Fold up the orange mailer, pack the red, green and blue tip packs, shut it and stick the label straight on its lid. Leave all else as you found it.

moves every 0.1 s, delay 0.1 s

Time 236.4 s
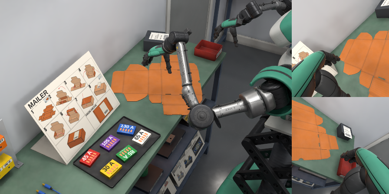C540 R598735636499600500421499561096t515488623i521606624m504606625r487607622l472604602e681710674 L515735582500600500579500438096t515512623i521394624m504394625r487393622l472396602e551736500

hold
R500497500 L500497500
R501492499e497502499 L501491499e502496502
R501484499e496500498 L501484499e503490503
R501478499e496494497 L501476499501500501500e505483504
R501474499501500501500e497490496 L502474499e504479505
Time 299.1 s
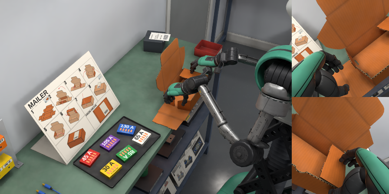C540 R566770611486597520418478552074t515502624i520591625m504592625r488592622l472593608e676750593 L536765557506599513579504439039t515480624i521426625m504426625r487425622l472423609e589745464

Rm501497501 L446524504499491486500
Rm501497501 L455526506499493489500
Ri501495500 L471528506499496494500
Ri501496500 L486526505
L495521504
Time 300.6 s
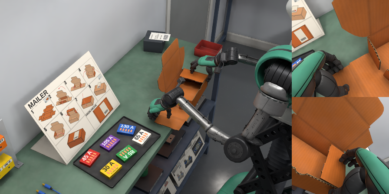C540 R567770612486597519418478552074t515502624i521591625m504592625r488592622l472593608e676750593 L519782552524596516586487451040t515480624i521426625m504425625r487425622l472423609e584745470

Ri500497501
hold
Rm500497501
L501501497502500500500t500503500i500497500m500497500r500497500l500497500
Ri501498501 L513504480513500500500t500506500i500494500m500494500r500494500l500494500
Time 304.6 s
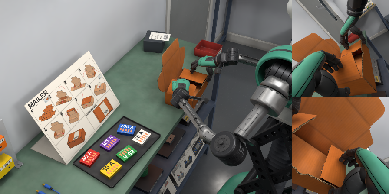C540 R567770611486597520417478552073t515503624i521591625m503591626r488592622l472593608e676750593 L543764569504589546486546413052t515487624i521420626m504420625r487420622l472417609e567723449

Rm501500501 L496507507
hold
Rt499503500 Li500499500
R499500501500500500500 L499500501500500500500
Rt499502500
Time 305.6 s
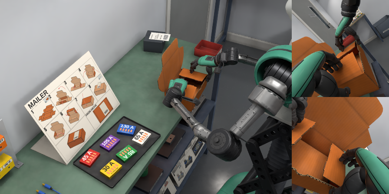C540 R566769612486597520418477552074t514503625i521592625m505592626r488592622l472593608e676750593 L542767572511588547472548417053t515487624i521418625m504420625r487420622l472417609e566728458

R503513498496499494500 L497508505497506500500i500503500
R503512498i500498501 L497507505498506500500
Rm500495501 L498504503i500503500
Ri501496500m500493501
hold
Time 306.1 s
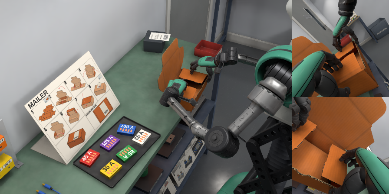C540 R567770611488598519417480552077t515503625i521593626m503596624r488592622l472593608e676750593 L541769573514589544466546418052t515487624i521420625m504420625r487420622l472417609e564729462

Rm501491502 Li500502501
Rt501500499i500496500
Rm501490502
R502510499497500496500m501489501 Li500501500
Rm501488501 L499503501496500502500t500495500i500507499m500505500r500505500l500505500
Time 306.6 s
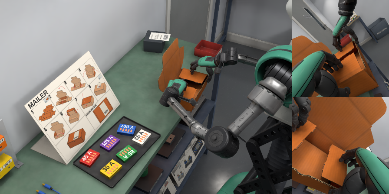C540 R567770611488597519417480552076t515502624i521590625m503595625r488592622l472593608e676750593 L541769573514589544466546418052t515487624i521421626m504420625r487420622l472417609e564729462

L499507502490501505500
Rt500500501m502487502 L498510502485502507500t500495500i500506499m500505500r500505500
Ri500499501m502486502 L498512502483502507500t500496500i500505500m500505500r500505500l500505500
Rm502485502 L497513501482502506500t500496500i500501500m500501500
R502511499i500501500 L497514501482503505500t500501500r500504500l500505500
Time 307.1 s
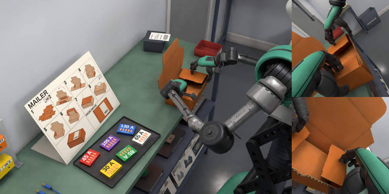C540 R567770611488597519417480552076t515502624i521589626m504595625r488592622l472593608e676750593 L541773573506597525461526412041t515481624i521426625m504424625r487426622l472424609e560726465

Rm501484500 L497514501483502503500t500495499i500503499m500501499
Ri500502499 L498514501487501503500r500501500
Rm501483500 L498513500491501503500t500494499i500505499m500503499l500501500
Rm501483500 L499512500493501502500t500496500m500502500l500502500
L499510500495500502500t500496500i500504500m500502500
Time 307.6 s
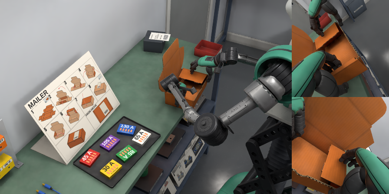C540 R567770611488597519417480552076t515501625i521591625m504594625r488592622l472593608e676750593 L540780573501600503457503410034t515475623i521428625m504426624r487428622l472428609e556725473

Rt499502499m501483499 Lt500495499i500505500m500503500r500502500l500502500
Rm501482499 Lt500495499i499505500m500503500l500502500
Lt500506501i500499501m500501501r500499500l500496500
Rt500502500m501481499
Lt500503502m500501501r500503500l501504500
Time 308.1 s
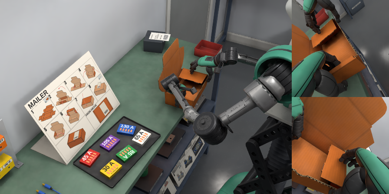C540 R567770611488597519417480552076t515502624i521591625m504594625r488592622l472593608e676750593 L540782573500600500457499410029t515473623i521429625m504429625r487429622l472428609e556725475

Rm501481499 L499500499t500497501i500501500m500501500r500505500l501505500
Rt500502501m501481499 L499500498m500501500r500505500
L498500497t500494500r500499500l500505500
L498500497t499495500r500499499l500505500
Rm500483500 Lt499495500l500502500
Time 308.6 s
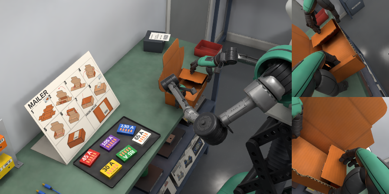C540 R567770611488597519417480552074t515502624i521591625m505591624r488592622l472593608e676750593 L540782572500600500457499410028t516472625i521429626m504429626r487430622l473432609e556725474

Rt500503500 Lt500495500l500500499
Lt500495500
Rm500486501 Lt500495500
Rm500487501 Lt500495500r501500500
Rm500488501 Lt500495500l500500501
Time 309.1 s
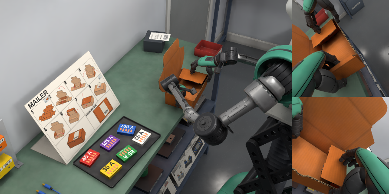C540 R567770611488597519417480551072t515502624i521591625m505588625r488592622l472593608e676750593 L539782572500600500457500410022t515465625i521428626m504428626r487429621l473432609e556725474

Rm500489501 Lt500495500
Rm500490501 Lt500495500
Lt501492497i500507499m500504499l500502499
Rm499491501 Lt502479489i499515496m500508497r500502500
Rm499492501 Lt505468480i499522493m500512496r500505499l500503499
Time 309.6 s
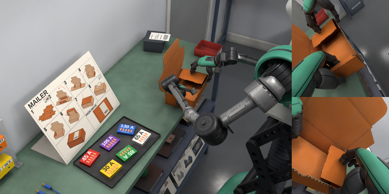C540 R567770611488597519417480551072t515503624i521591625m505588625r488592622l472593608e676750593 L539782571500600500457500410014t515458625i521429626m504428626r488428621l473432609e556725474

Lt505466479i499522493m500512496
Rm500493501 Lt505471482r500504499
Rt502501500 Lt504472483r500503500l500502500
Rm501494501 L500502502
L500506502r500503500
Rm501495501 L500510502t505472483r500504499l500503500
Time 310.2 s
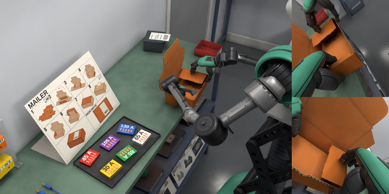C540 R567770611488597519417480551072t515503624i521591625m503589625r488592622l472593608e676750593 L539782571500600500457500410004t515453622i521435624m504434624r488433621l472433609e556725473

Rt501501501 L500512502
Rm501495501 L500513502
Rt499499500m501495501 L500513502t505471482l500501500
hold
hold
R498509502497501497500t500494500i500505500m501501502r500505500l500504498e497499503 L497508502498500499500
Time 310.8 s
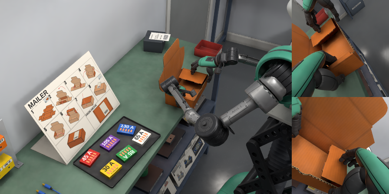C540 R567770611488597519417480552073t515503625i521591625m504591625r488592622l472593608e676750593 L539783571499600501457501410003t515453622i521435624m504434623r488434621l472434609e556726474

R495508501t500495500m501502502e493497507 L493504503498501499500
R488508501497503497500m501503502e485495510 L483504505498502500500
R481508501497504497500m501504502l500501500e478493511 L473504506499503500500
R477508500497505497500m501505501l500501500e474491511 L468504506499504500500
R477508499498505497500m501505501e475490511 L468504505499505500500
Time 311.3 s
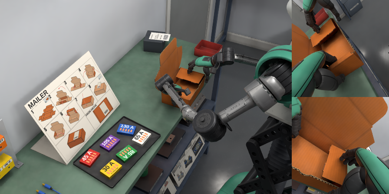C540 R563770611490598519419481556082t515498625i521596625m504593626r488596622l472597606e671748597 L533783573500600500453500412003t516453621i521435624m504434624r488434621l472434609e555725478

R483505499498504498500m501504501e480491508 L473504504499504500500
R490500498498503498500e486493507 L480504502499503500500
R498493496499501499500e494493511 L489504501
R503488494e499493514
R504489495500499500500m500498500e501495511 L498504499
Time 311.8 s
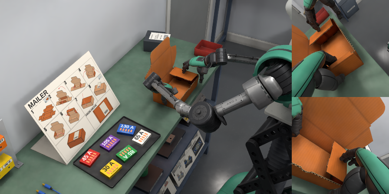C540 R557768610491598519422481560085t515498625i521597625m505598627r488596622l472598606e663744601 L524783575501600500448500415003t516453621i521435624m504434624r488434621l473434609e553724487

Rm500499499
Rm499499499
R499501500
Ri500499501
hold
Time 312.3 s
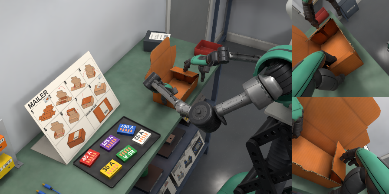C540 R558766609491598519422481560084t515498625i521597625m504597626r488596622l472598606e663743604 L524783575500600500448500415003t516453621i521434625m504434624r488434621l472434609e553723487

hold
R500500500
hold
hold
Ri501498500
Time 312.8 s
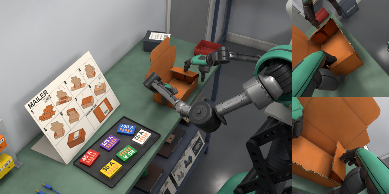C540 R558766608491598519422481560084t515498625i521597626m504597626r488596622l472598606e663743604 L524783574500600500448500415003t516453621i521434625m504434624r488434621l472434609e553723487

R499500500
hold
R495495493501496503500t500505500i500496500m500495500r500495500l500495502
R489486482504488510500t500511500i500491500m500490500r500490500l500490503
R484483468505486513500t500511500i500489500m500489500r500489500l500490503 L499503499t504472483r500504499
R482490456503492511500t500511500i500489500m500489500r500489500l500491501
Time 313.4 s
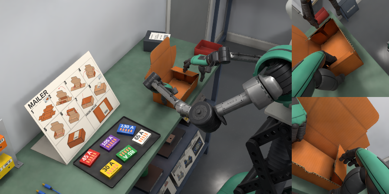C540 R557765607488597520421478557079t515500625i521594626m504594626r488594622l472595607e664743605 L524783575500600500448500415003t516453621i521434624m504434624r488434621l472434609e553723487

R481499447501499507500t500510500i500489500m500488500r500488500l500489500
R482505443500503504500t500510500i500489500m500488500r500488500l500488500e477505467
R482505447500505503500t500509500i500488500m500487500r500488500l500487500e474501467
R481505455500506502500t500509500i500487500m500487500r500488500l500488500e472497470
R480505463500508502500t500510500i500494500m500494500r500494500l500495500e468491477
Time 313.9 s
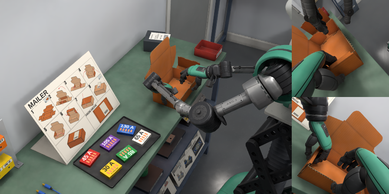C540 R548762583473593523421465550045t515516625i521576626m504576626r488575622l472577609e656745592 L524783574500600500448500415003t516453621i521434625m504434624r488434621l472434609e553723487

R479506468500508501500t500509500i500494500m500494500r500495500l500496500e464485484
R481508474501508501500t500509498i500493499m500496499e466482489
R485511480501506500500t500501500i500497500m500498500e473484491
R491512488500504500500t500501500e483489495
R496512494i500502500e491494500 L499504499
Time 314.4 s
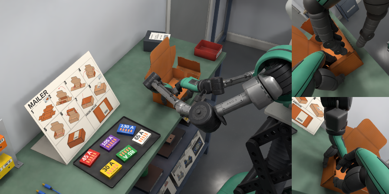C540 R538766566474592528429462560018t515530624i521562625m504564625r488565622l472567609e641739584 L523783574500600500448500414003t516453621i521434625m504434624r488434621l472434609e553723487

R499511499e496496504 L499505499
R500511500e498497505 L499506500
R500513501m500499500e498498505 L499507500
R500517501m501499500e499499504
R499518502e500499503 L499508499
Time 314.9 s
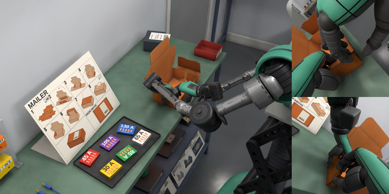C540 R537769564473592528431461561021t515529624i521564625m503566625r488565622l472567609e637736585 L524783574500600500448500414003t516453621i521435624m504434624r488434621l472434609e553723487

Rm501496501
Rm501496502
Rm501495503
hold
Rm501495504
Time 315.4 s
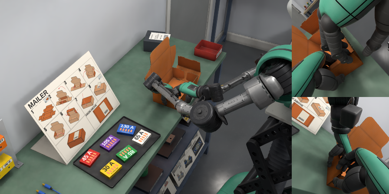C540 R537770564472591529431460560021t515529624i521564625m504567623r488565622l472567609e637735586 L524783574500600500448500414003t515453621i521434624m504434624r488434621l472434609e553723487

Rm501495504
Rm501495503 L499507500
Rm501495503
Lt503473484i499519493l501500500
R500516502t500497500i500503500m500498503r500503500l500503500 Lt502479489i500514496m501506498r500503499
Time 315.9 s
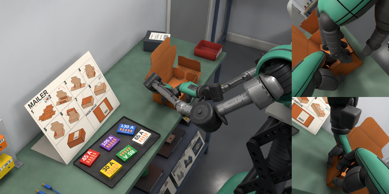C540 R537769564472591530431459560021t515529624i521564625m504565625r488565622l472567609e637735586 L524783574500600500448500414004t515453621i521434625m504434624r488434621l472434609e553723487

R500510502t500491500i500509500m500506503r500508500l500509500e499498505 L500504502t501492497i500505499m500502499r500501500l500501500
R499502503t500486500i500514500m501513502r500511500l500514500e495493511 L501501503499499500500t500501500i501500500m500499500r500499500l499500500
R498494504t500487500i500513500m501515501r500511500l501513500e492489514 L502498504t500501500i500499500m500499500r500499500l499499500
R498488503m501517501r500509500l501507500e491488513 L503496504500498500500t500501500i500498500m500498500r500498500l500497500
R500488500m500506498l500503500e494491508 Lt500501500i500497500m500497500r500497500l500496500
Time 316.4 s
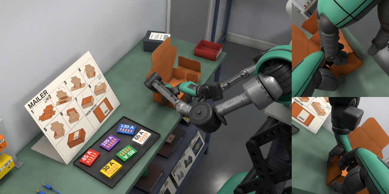C540 R537769564474592528430462561044t515517625i521577625m505576628r488576622l472580609e635733589 L524783575500600499449500414007t515455622i521433625m504433624r487433621l472434609e553724487

R504493502499499500500m499500498e501498507 L502495500t500508500i500494500m500494500r500494500l500494500
R513495516500493499500t500499500e518506524 L501487499t500520501i500492500m500493501r500494500
R523494533500487499500e534507547 L500476500t500519502i500495500m500495501r500496500
R529492544499483499500e544502560 L499470501i500499501m500499501r500500501
R530491546498482499500e548494560 L500470501i500502500m500502500r500502500
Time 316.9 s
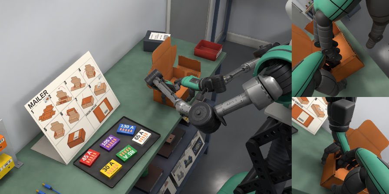C540 R540765568473593526427463557052t515513624i521580625m504581626r488581622l472583609e639732600 L524779575500600500450500413026t515467623i521426625m504426625r487427621l472427609e552722485

R528489547499481498500e549486558 L500474498i500504500m500504500r500503500
R525488549499480497500e549477555 L499479495t500501500i500504500m500504500
R521486553500478495500e547467552 L498488493
R517484557500476494500e544458547 L496493491
R515483560500475494500e540452540 L496496491
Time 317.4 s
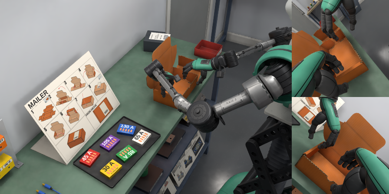C540 R554759594470594514410467527052t515513624i521580625m504581625r488581622l472583609e663724628 L524766574499600500450500413032t515476624i521429625m504429625r487429621l472427609e550719482

R514484557499477494500 L497497491
R509487538499485497500
R503493516499494499500
hold
hold
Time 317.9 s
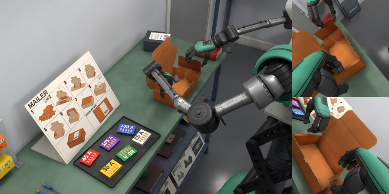C540 R560753614473596506404473498052t515513624i521580625m504581625r488581622l472583609e676707640 L523764571500600500450499413032t515476624i521430626m504430625r487429621l472427609e550718480

hold
hold
R501500501
L502499500
hold
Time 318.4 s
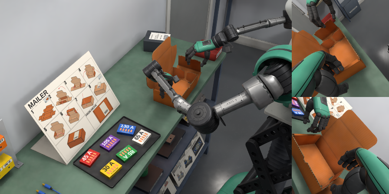C540 R559753614473596506404474498052t515513624i521580625m504581625r488581622l472583609e676707640 L523765571500600500450500413032t515476624i521430626m504430625r487429621l472427609e550718480

hold
R501500500
hold
hold
R500499500 L500505504
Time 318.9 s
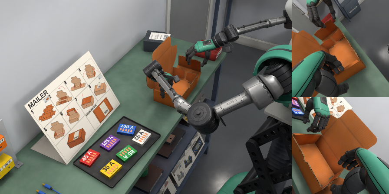C540 R560753615473596506404474498052t515513624i521580625m504581625r488581622l472583609e676707640 L523764571500600500450500413032t515476624i521430626m504430625r487429621l472427609e550718480

L499510508
L499513507
L499512503
L500512500
L500516498
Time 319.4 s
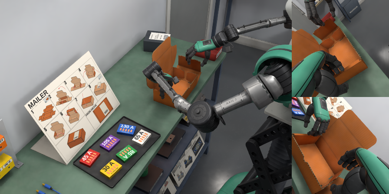C540 R560752615473596506404473498052t515513624i521580625m504581625r488581622l472583609e676707640 L523768573500600500450500413031t515476624i521431625m504430625r487429621l472427609e550719483

hold
Li500496501m500498501
L498515497
Li500494502m500497501
hold
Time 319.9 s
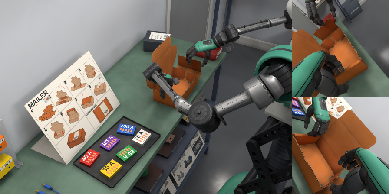C540 R560752614473596506404473498052t515513624i521580625m504581625r488581622l472583609e676707640 L523768574501600502450502413029t515476624i521433624m504431624r487429621l472427609e551720483

Li500493502m500496502
R497501501
R496501501 Li500493502
R495502501 Li499492503m500496502
hold
Li499491503m500496502
